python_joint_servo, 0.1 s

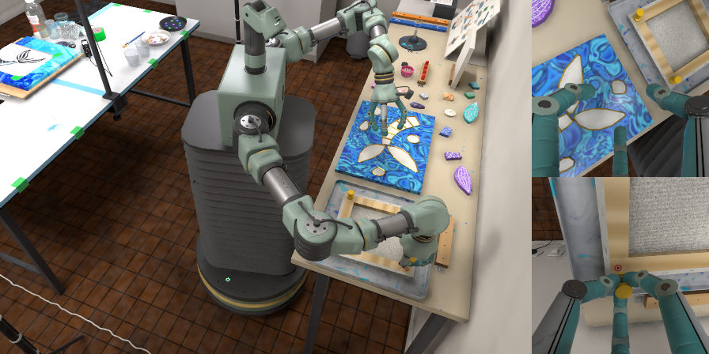R joints 87 61 -85 87 -121 104 126, 528 -408 68, 7 9 -99, 68 72 12, 6, tips 0 -8 146, 11 6 146, -11 6 146. L joints 106 33 -92 118 -108 76 -35, 459 17 190, 22 -41 -89, -24 -90 36, 70, tips 0 43 147, 37 -22 147, -37 -22 147. Torso joints 301. Base. Camera 213 -1077 1074, -10 68 -73, 99 14 0
right.servo_j([1.517, 1.066, -1.489, 1.515, -2.115, 1.808, 2.207])
right.gripper.move(0.006)
right.move_thumb(0.000, -0.008, 0.146)
right.move_index(0.011, 0.006, 0.146)
right.move_middle(-0.011, 0.006, 0.146)
left.servo_j([1.851, 0.574, -1.600, 2.068, -1.886, 1.326, -0.610])
left.gripper.move(0.070)
left.move_thumb(0.000, 0.043, 0.147)
left.move_index(0.037, -0.022, 0.147)
left.move_middle(-0.037, -0.022, 0.147)
torso.move(0.301)
base.move(0.000, 0.000, 0.000)

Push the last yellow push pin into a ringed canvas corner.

right.servo_j([1.465, 1.100, -1.450, 1.525, -2.067, 1.737, 2.211])
right.gripper.move(0.022)
right.move_thumb(0.000, 0.013, 0.131)
right.move_index(-0.020, -0.010, 0.122)
right.move_middle(0.018, -0.011, 0.122)
left.move_thumb(0.000, 0.044, 0.147)
